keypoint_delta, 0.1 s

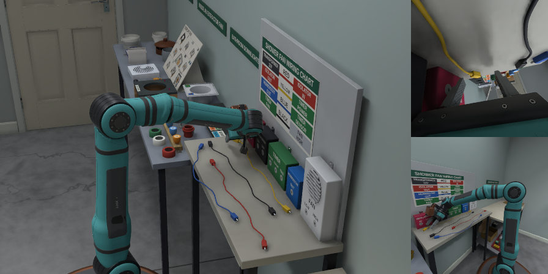R 127 986 1917, -19 67 72, -97 -1 -25, 67. Camera 1019, 0 46 89, 100 0 0

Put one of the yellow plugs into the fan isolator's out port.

R499515503500501501500501501
